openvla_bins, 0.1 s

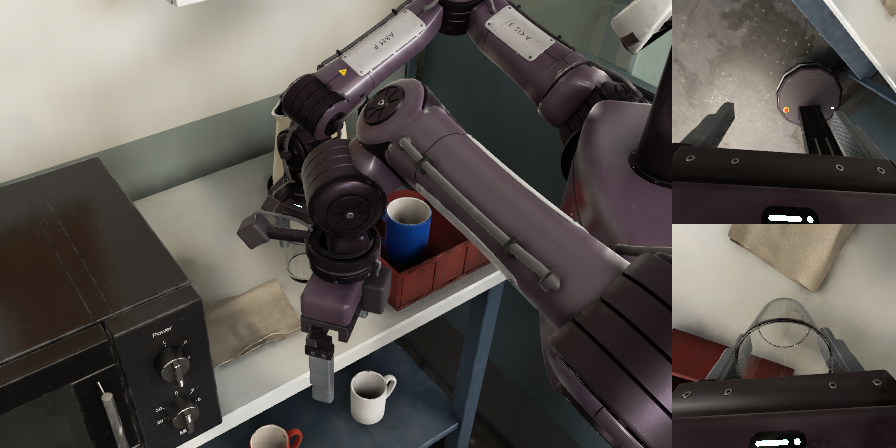R -49 39 1193, -1 77 64, -89 -30 35, 78. L 6 129 742, 0 77 64, 32 -60 73, 110. Camera 866, 1 -77 -64

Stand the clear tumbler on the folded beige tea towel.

117 133 116 128 128 128 158 128 128 128 128 128 128 255
